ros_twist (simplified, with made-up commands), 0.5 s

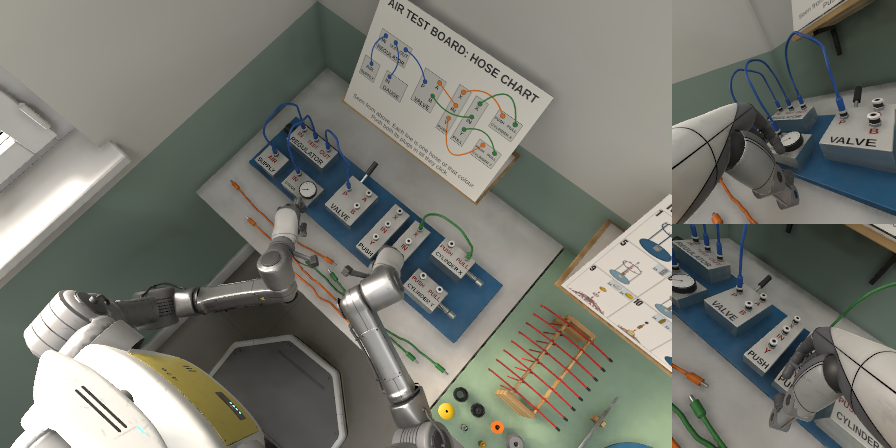R 551 -62 812, -20 18 -96, 97 14 -18, 11, tips 16 31 122, 18 70 123, 7 47 80, -11 43 71. L 552 183 798, 41 8 -91, -68 -64 -36, 13, tips 16 -30 122, 18 -72 123, 7 -47 80, -11 -44 71. Base. Camera 329 -218 2036, 20 24 -95, 61 -79 -7

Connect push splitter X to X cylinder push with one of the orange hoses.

right_twist: {linear: {x: -0.106, y: -0.102, z: -0.017}, angular: {x: -0.42, y: -0.11, z: -0.08}}
right_gripper: {position: 0.011}
right_thumb: {thumb_x: 0.000, thumb_y: 0.000, thumb_z: 0.000}
right_index: {index_x: 0.000, index_y: 0.000, index_z: 0.000}
right_middle: {middle_x: 0.000, middle_y: 0.000, middle_z: 0.000}
right_ring: {ring_x: 0.000, ring_y: 0.000, ring_z: 0.000}
left_twist: {linear: {x: -0.088, y: -0.016, z: -0.007}, angular: {x: 0.37, y: 0.37, z: -0.40}}
left_gripper: {position: 0.013}
left_thumb: {thumb_x: 0.000, thumb_y: 0.000, thumb_z: 0.000}
left_index: {index_x: 0.000, index_y: 0.000, index_z: 0.000}
left_middle: {middle_x: 0.000, middle_y: 0.000, middle_z: 0.000}
left_ring: {ring_x: 0.000, ring_y: 0.000, ring_z: 0.000}
cmd_vel: {linear: {x: 0.000, y: 0.000}, angular: {z: 0.000}}
